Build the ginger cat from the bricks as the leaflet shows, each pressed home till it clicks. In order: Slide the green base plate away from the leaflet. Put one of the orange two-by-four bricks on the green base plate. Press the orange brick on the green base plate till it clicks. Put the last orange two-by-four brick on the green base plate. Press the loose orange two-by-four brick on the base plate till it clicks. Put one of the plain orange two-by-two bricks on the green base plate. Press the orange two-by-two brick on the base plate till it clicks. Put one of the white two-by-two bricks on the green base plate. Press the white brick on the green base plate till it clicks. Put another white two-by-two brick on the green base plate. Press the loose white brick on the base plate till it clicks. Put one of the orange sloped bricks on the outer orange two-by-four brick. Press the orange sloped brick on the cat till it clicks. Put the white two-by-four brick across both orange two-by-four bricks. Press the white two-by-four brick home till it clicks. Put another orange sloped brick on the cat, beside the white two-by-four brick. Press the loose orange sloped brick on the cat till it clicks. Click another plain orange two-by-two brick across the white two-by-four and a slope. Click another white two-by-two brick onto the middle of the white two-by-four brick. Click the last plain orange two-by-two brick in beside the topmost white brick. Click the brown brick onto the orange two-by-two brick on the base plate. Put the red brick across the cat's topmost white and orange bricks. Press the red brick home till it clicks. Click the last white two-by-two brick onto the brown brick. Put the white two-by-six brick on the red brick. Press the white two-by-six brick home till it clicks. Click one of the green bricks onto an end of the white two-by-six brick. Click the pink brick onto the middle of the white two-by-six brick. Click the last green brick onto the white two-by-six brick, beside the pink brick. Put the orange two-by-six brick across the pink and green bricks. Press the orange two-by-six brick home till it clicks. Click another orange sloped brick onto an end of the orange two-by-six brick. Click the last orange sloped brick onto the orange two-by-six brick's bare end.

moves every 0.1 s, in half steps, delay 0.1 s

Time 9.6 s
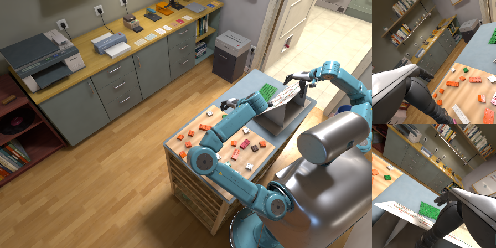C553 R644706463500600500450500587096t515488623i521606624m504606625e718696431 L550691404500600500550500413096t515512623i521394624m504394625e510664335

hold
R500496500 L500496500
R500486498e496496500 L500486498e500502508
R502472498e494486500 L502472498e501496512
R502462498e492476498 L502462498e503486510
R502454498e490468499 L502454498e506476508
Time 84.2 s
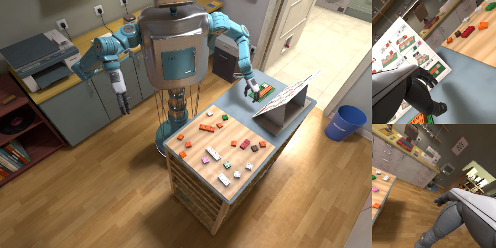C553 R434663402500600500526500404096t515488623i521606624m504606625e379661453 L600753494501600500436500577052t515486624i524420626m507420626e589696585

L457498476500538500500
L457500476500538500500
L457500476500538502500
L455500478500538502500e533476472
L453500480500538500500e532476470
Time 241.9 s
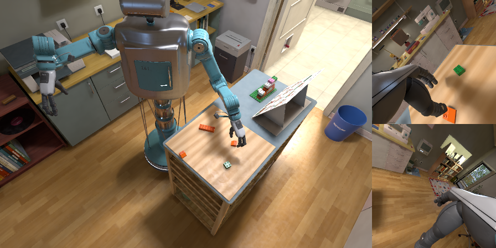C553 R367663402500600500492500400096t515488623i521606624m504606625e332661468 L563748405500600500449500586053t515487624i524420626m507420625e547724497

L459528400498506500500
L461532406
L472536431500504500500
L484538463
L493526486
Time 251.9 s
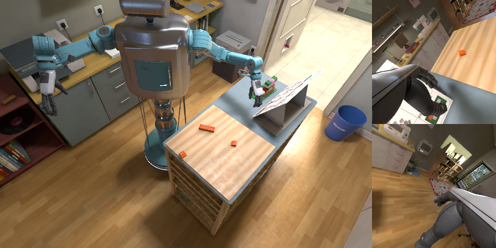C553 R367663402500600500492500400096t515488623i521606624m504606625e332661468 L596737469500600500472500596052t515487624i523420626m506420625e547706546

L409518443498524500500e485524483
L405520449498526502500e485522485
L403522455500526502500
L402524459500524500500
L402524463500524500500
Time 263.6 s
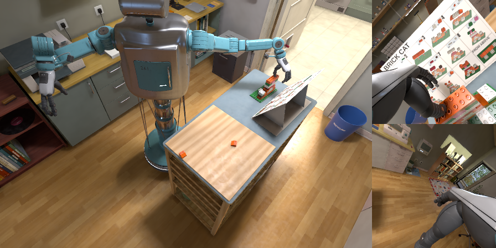C553 R366663402500600500492500400096t515488623i521606624m504606625e332661468 L649735520499600502433498574053t514487623i524420625m507420626e566691543

L496472500
L489482489t499502500
L485498479
L489514483
L496522494
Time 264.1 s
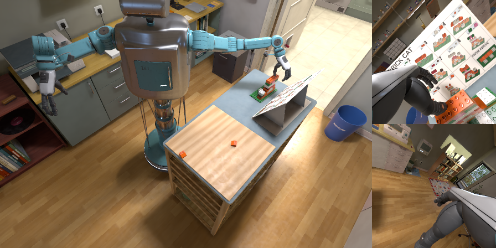C553 R367663402500600500492500400096t515488623i521606624m504606625e332661468 L647731518500600500433500574051t516485624i524420625m507420626e563692545

L500524498
L502524498
L502526498
L502534500
L502536502
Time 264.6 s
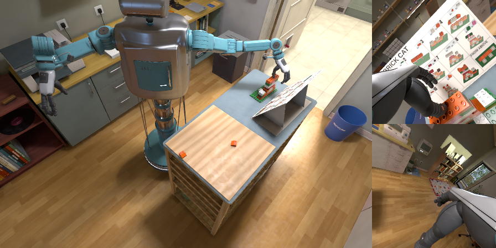C553 R366663402500600500492500400096t515488623i521606624m504606625e332661468 L647734517501600500433500574054t515488624i524420625m507420626e563694544

Lt501497501
hold
Lt501496501
Lt502495501
L498524506
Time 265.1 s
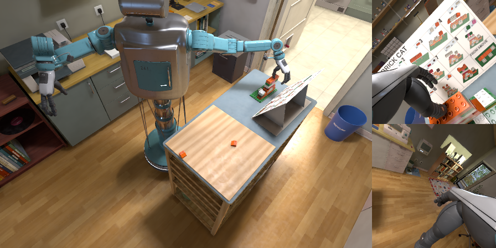C553 R366663402500600500492500400096t515488623i521606624m504606625e332661468 L647735516499600502433498574055t514489624i524420625m507420626e564693543

L496508508t502494501
L496490506t502495501
L498470502
L485458481496504498500t501499500
L459466450498510498500t499502500
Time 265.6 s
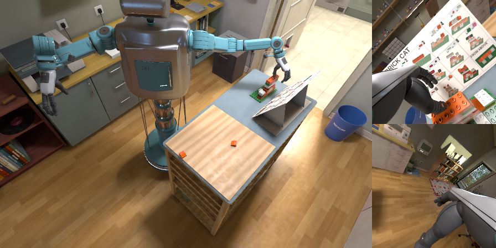C553 R367663402500600500492500400096t515488623i521606624m504606625e332661468 L647731517500600500433500574049t516483625i524420625m507420626e563692545

L442482425500516500500t499503499
L433496413500520500500
L431504412500522500500
L431508412498524500500t500501500
L431510412498526502500
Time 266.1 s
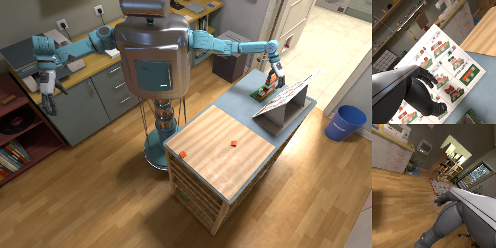C553 R367663402500600500492500400096t515488623i521606624m504606625e332661468 L631728497501600501446500584052t515486624i524420625m507420626e557697546

L431512412500526502500
L431514414500526502500
L431516414498526502500
L433518413498528500500e503524472
L433522413500528500500
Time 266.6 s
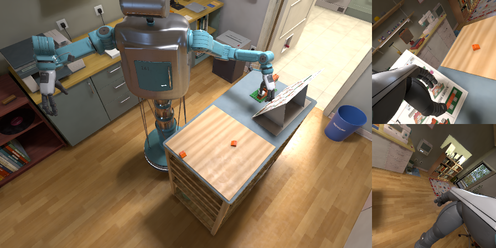C553 R367663402500600500492500400096t515488623i521606624m504606625e332661468 L612732473500600500467500594052t515487624i524420625m507420626e556702543

L433524413500528500500
L433526413500528500500
L433528413498526502500
L435528415498526502500
L436530417500526500500
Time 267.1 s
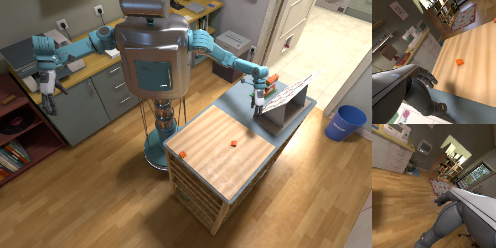C553 R367663402500600500492500400096t515488623i521606624m504606625e332661468 L594738450500600500492500600052t515487624i524420625m507420626e558707534

L436534417500526500500
L435536415498526500500
L436538417498524500500
L438540419500522500500
L438544421500522502500
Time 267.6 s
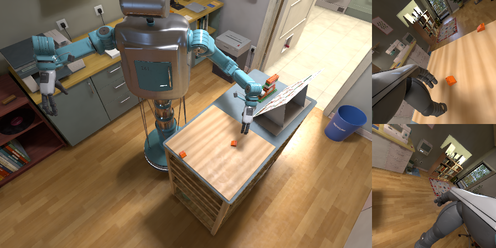C553 R367663402500600500492500400096t515488623i521606624m504606625e332661468 L577748428500600500515500599052t515487624i524420625m507420626e563711520

L451544437498520502500
L470544462498514500500e488516465
L485534483498508500500
hold
L500504500
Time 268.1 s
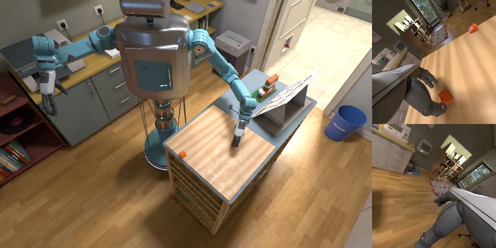C553 R367663402500600500492500400096t515488623i521606624m504606625e332661468 L568758416500600500528500596052t515487624i524420625m507420626e562714508

L502500502500500500500
hold
L500502500t500497500i500503500m500503500
L500518500t500495500i500505500m500506500
L500532500500498500500
L500538500t500496500i500505500m500506500
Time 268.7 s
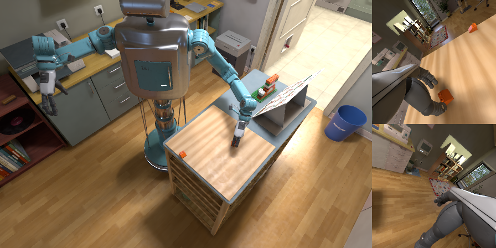C553 R367663402500600500492500400096t515488623i521606624m504606625e332661468 L568760416500600500528500596047t515484624i524422625m507423626e561715508

L500536502t500496500i500505500m500506500
L500526500i500505500m500506500
L500514500t500496500i500505500m500506500
L500506500t500496500i500505500m500506500
Lt500496500i500505500m500506500
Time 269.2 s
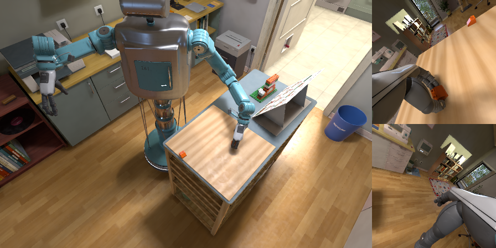C553 R367663402500600500492500400096t515488623i521606624m504606625e332661468 L568767416500600500528500596033t516479624i524430625m506432626e559716508

Lt500501500i500505500m500501499
Li500505500m500500499
Lt500495499i499500500m500503499
L500498500t500489498i499501499m500506498
L500482500m500505499
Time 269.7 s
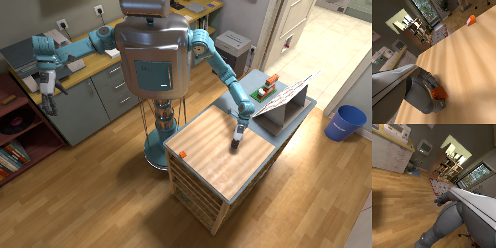C553 R367663402500600500492500400096t515488623i521606624m504606625e332661468 L568767416500600500528500596030t515479624i524435626m507435625e559716508

L502460504i500503499
L513436519500494500500m499505498
L528426539500488500500m499506498
L543434560500484500500e507482554
L552446575500482500500e497484562
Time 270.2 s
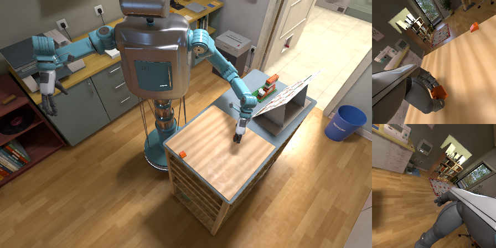C553 R367663402500600500492500400096t515488623i521606624m504606625e332661468 L571755421500600500523500597028t515477624i524434625m506435625e562713513

L556456581500480500500
L558458583502478500500
L561462585502478500500
L560464583500478500500
L560466583500478500500
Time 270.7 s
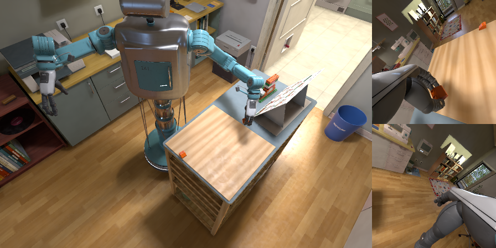C553 R367663402500600500492500400096t515488623i521606624m504606625e332661468 L586743442500600500505500600028t515477624i524434625m506435626e560708529

L561466585502478500500
L561468587502476500500
L561472587500476500500
L561474587500476500500
L561474587502476500500
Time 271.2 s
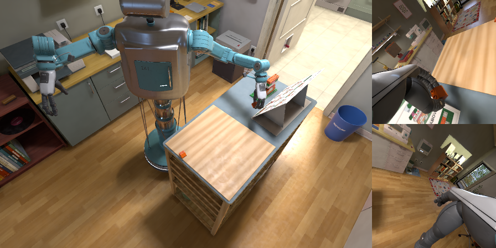C553 R367663402500600500492500400096t515488623i521606624m504606625e332661468 L602734465500600499484501599028t515477624i524434625m506435626e556703541

L563476587502476500500
L563480587502476500500
L563482587500478500500
L563484589500478500500
L563486589500478500500
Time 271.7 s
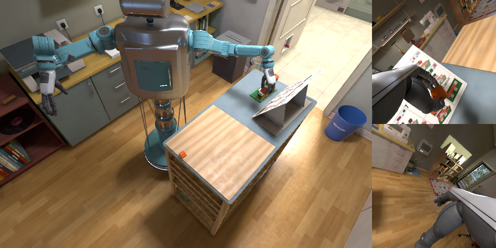C553 R367663402500600500492500400096t515488623i521606624m504606625e332661468 L618728488500600500463500593028t515477624i524434625m506435626e555698548

L563488589502478498500
L563490589502478498500e514484501
L563492589502478498500e517494489
L563496589500480500500e525490485
L563502587502482500500
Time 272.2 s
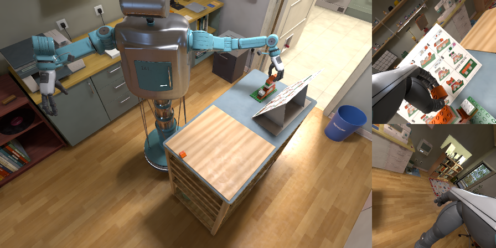C553 R367663402500600500492500400096t515488623i521606624m504606625e332661468 L635725512500600500445500583028t515477624i524434625m506435626e558694549

L554512575502486500500
L543524560502490498500
L526534535
L509536514
L502524500
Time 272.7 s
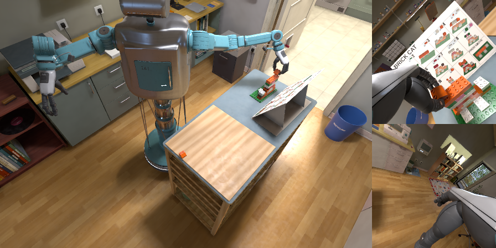C553 R367663402500600500492500400096t515488623i521606624m504606625e332661468 L648729529500600500436500577028t515477624i524434625m506435626e565689546

hold
hold
hold
L500502500500504500500
L502504498500508500500
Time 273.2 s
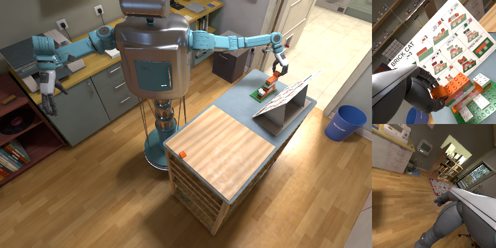C553 R367663402500600500492500400096t515488623i521606624m504606625e332661468 L648732529500600500436500577028t515477624i524434625m506435626e565690545

L502506498
L502506500
L502506500
L500504498
L500506500
